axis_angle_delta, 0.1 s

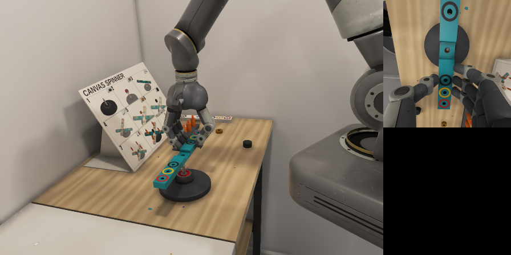R 519 119 121, 2 1 -100, 84 54 2, 27, tips 0 -29 175, 30 21 178, 0 21 178, -30 20 178. Base. Camera -157 606 508, 74 -55 -39, -61 -79 -6

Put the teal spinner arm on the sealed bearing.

position: 0.1 0.0 -0.4; rotation: 0.78 0.22 0.58 0.9; gripper: 1.2; thumb: 0.0 1.8 -0.6; index: 0.0 -1.0 -0.3; middle: 0.0 -0.9 -0.3; ring: 0.0 -1.0 -0.3
